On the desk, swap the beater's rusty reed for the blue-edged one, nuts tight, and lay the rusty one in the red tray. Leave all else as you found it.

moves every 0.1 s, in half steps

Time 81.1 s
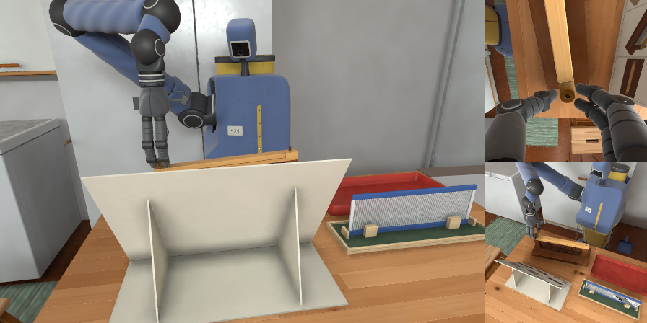C520 R445560435500600500510500400031t500473677i515526678m485526678e368468511

R501500502500506500500t500502500i500499500m500497500e504492505
R501500502500510500500t500505500i500496501m500494500e506488508
Rt500505500i500496500e505492506
R504500502500502500500t500505500i500495500m500494500
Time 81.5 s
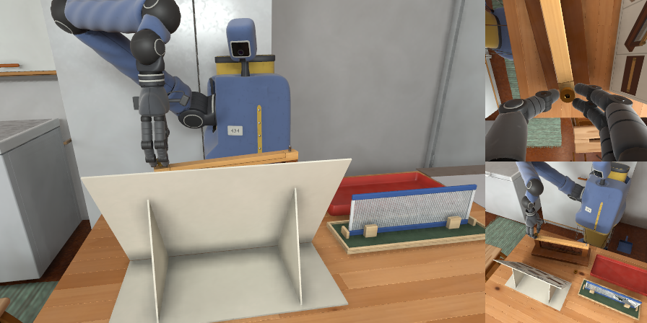C520 R445560435500600500506500400023t500477677i515523678m485522679e369466512

Rt500505500i500494500m500494500
Rt500501500m500499500
R503500503i500495500
Rt500500499i500494500
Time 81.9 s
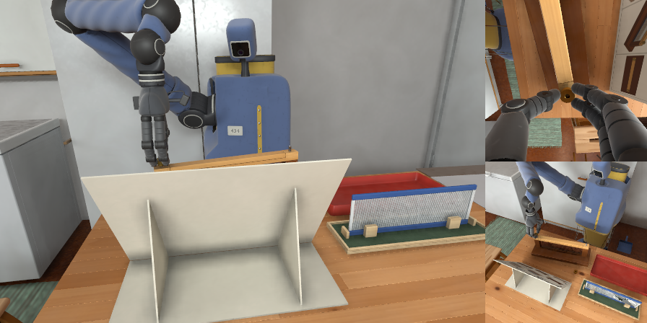C520 R445559434500600500505500400019t500478677i515518679m485521679e369466512

Rt500505498i500497499m500494498
R503500503500494500500t500510497i500495498m500491497
R501500502500460500500t500511497i500494497m500490497
R501500502500424500500e505488509
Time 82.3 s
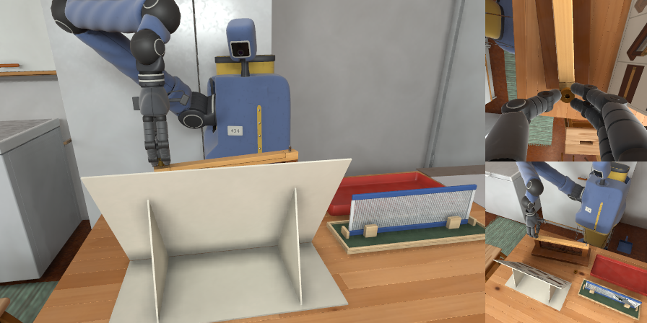C520 R445560434500600500518500402016t500480677i515517678m485519678e369466512

R501500502500408500500t500511496i500493497m500491497
R501500502500404500500t500513495i500493497m500490497e507486512
R500500500500404500500t500514495i500492497m500489496
R500500500500406500500e509484511
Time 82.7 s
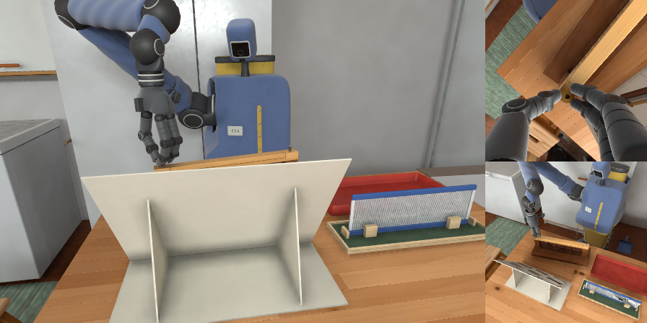C520 R445560434500600500584500446015t500480677i515516677m485518678e371462514

R503500500500406500500
R504500499500406500500t500513495e512482511
R504500499502406499500
R504498499502404499500e513482513
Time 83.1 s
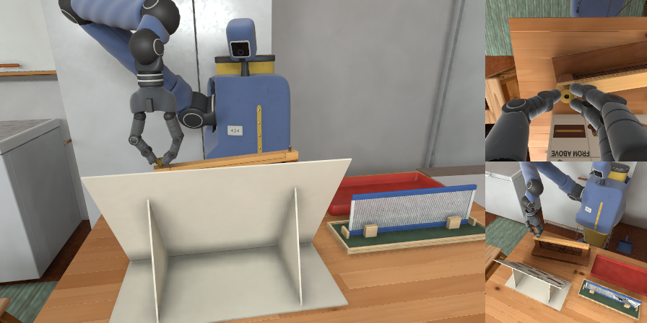C520 R445560434500600500599500515015t500480677i515516677m485518678e373459517

R504500499499406498500
R506500501499404498500e513482513
R506500501500404500500
R506500501500406500500e517480512
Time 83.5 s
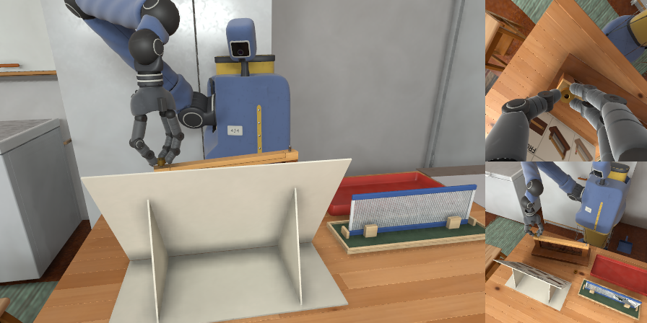C520 R445560434500600500563500578015t500480677i515516677m485518678e377454519

R507498499500406500500
R507498502500406500500e519480513
R507500502500404497500
R507500502500404497500e520480515
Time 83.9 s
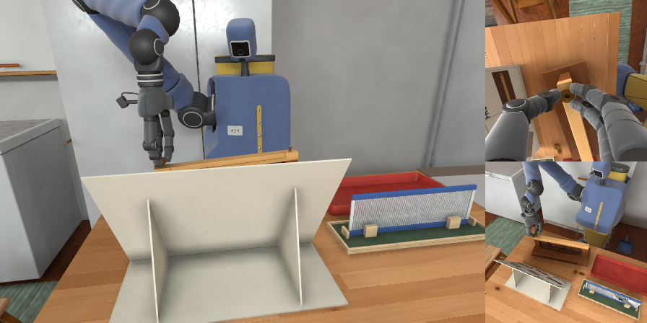C520 R445560433501600501494499600015t500480677i515516678m485518678e380450522

R507498502500406500500
R508498504500406500500
R507498505499404498500e521480516
R507498505499402498500e524476519
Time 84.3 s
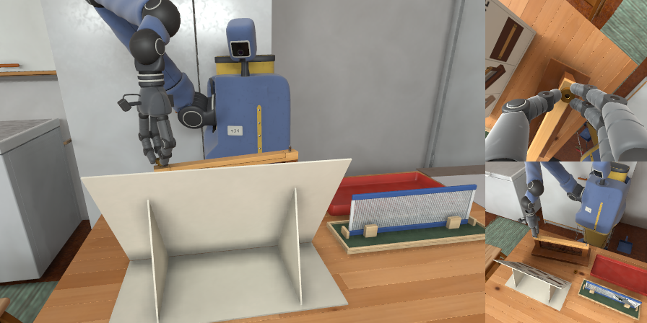C520 R446559433500600500429500570015t500480677i515517678m485518678e386445526

R505498506500402500500e526478515
R504498505502404499500e519486510
R504498505502406499500e507496505
R504498505500404500500e500500503
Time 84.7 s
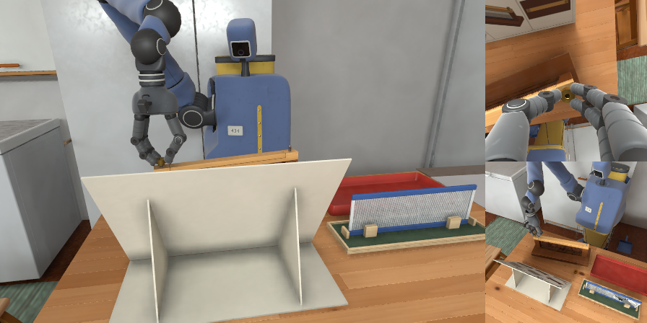C520 R446559434500600500400500503015t500480677i515517678m485518678e390442528

R504500505500404500500e498500501
R504500505502406499500e498500501
R503500503502428499500
R501500502500466500500e497500500
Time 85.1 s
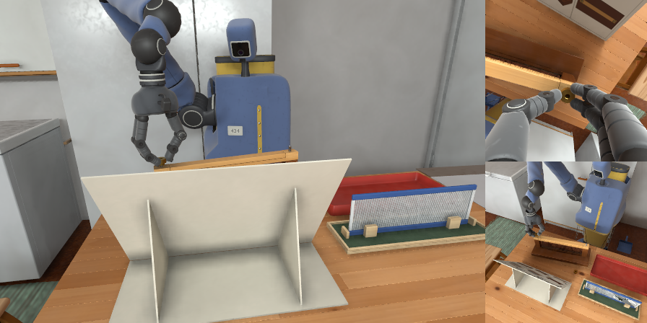C520 R446559434500600500416500446015t500481677i515517678m485518678e391441529

hold
Rt500511496i500493498m500490497
Rt500509496i500495498m500492497
R503498503
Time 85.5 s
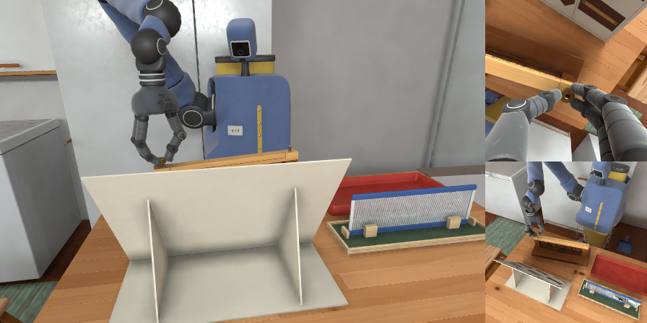C520 R446559434500600500416500446015t500480676i515517678m485519679e390442528

R503494503t500509497i500494498e491508495
R503494503e488510495
R501498502
hold
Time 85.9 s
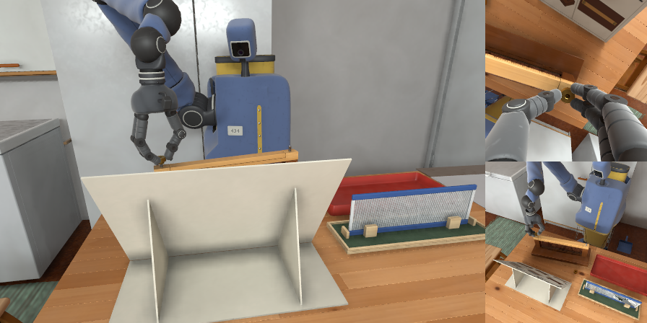C520 R446558434500600500416500446015t500480677i515517678m485519678e389443528

hold
hold
R501486502e488508495
R501472504e475516495
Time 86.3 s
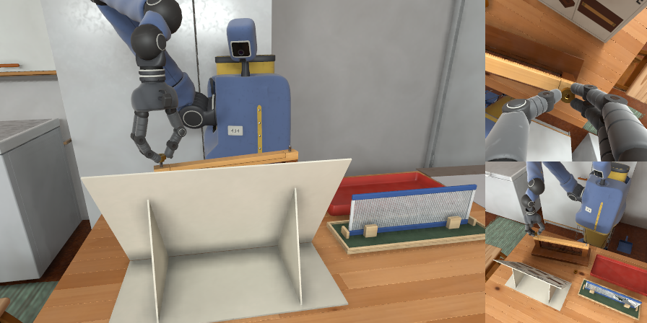C520 R446556434500600500416500446015t500480677i515517678m485519678e388444527

R491458515500510500500e462520501
R482450528500526500500e447528505
R466464546500548500500t500510496m500491497e432534515
R454484561501568502500t500511496i500493498m500490497
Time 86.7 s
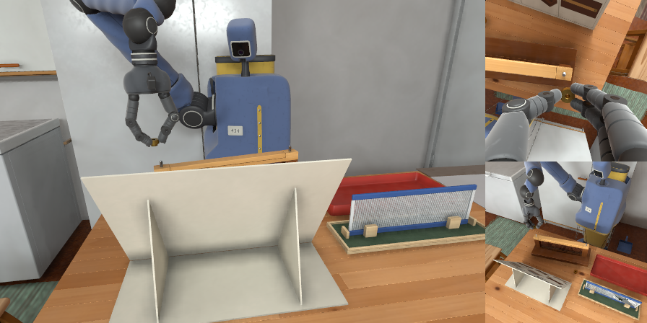C520 R440548441501600499404500471015t500480677i515517678m485519678e375450530

R451502564501578502500t500512495i500492497m500489496
R456522560501588502500t500513495i500491497
R464540551501590502500e443536519
R474554537501588502500m500488496e454536507
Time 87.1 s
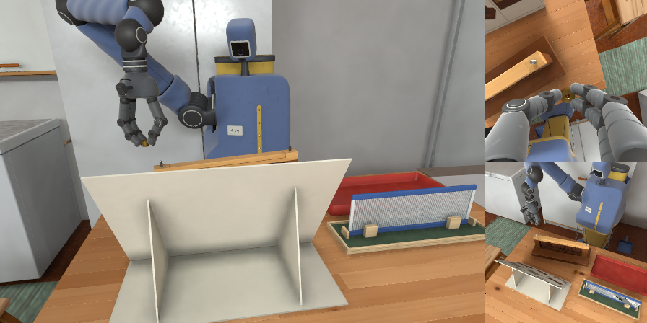C520 R430553453500600499407501536015t500481676i515517678m485519678e360458537

R482560528501586502500e458540496
R483564524501584502500e460542492
R483564524501586502500e461544493
R486564524500584500500e462544495
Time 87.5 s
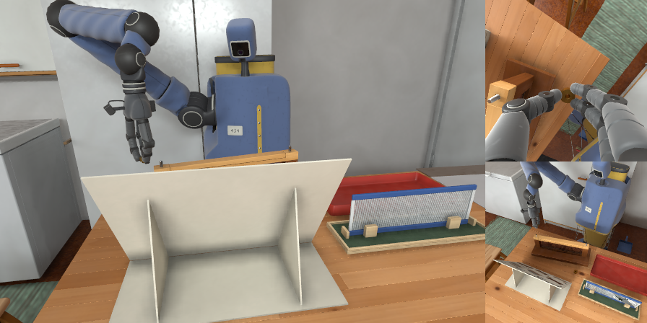C520 R426566457500600500442500581015t500481676i515517678m485519678e351467535

R486566524498584501500e461544496
R483570524498584501500e462546495
R483580524500586500500e462554492
R485586523500582500500e465554490
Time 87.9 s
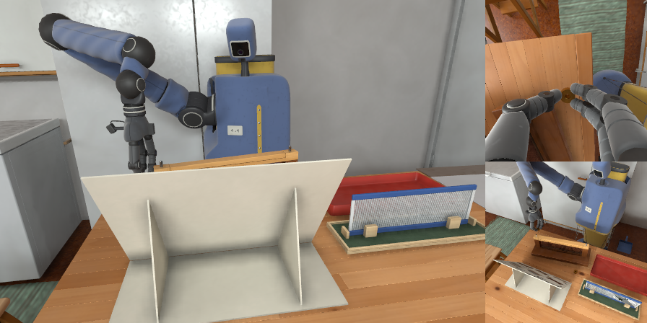C520 R422585463500600500511500599015t500481676i515517678m485519678e343477533

R488580517500560500500e473546489
R495570512500534500500e480540485
R501552507500514500500e487528487
R503536503498504501500
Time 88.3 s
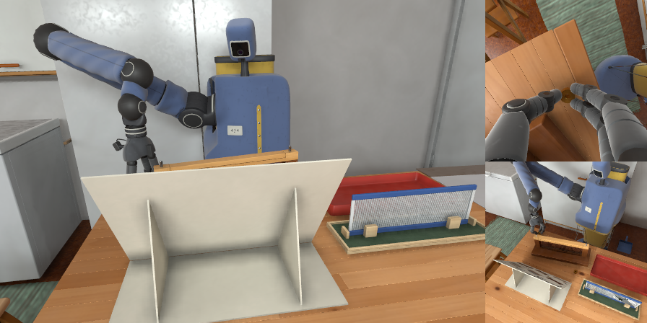C520 R421598464500600501534499594015t500481676i515517678m485519678e339485530

R503518503
R503504503500500500500t500508497i500494498m500491497
R501500502
hold
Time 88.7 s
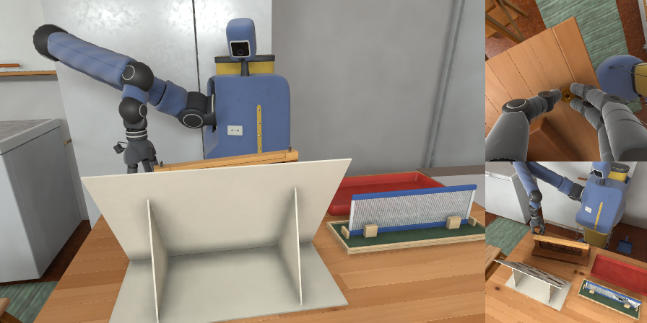C520 R421600465500600500535500594015t500480676i515517678m485519678e339486529

Rt500507498i500495499m500493498
Rt500503499i500498499m500497499
R501498502t500499500i500501500m500501500
Rt500498500i500502500m500502500
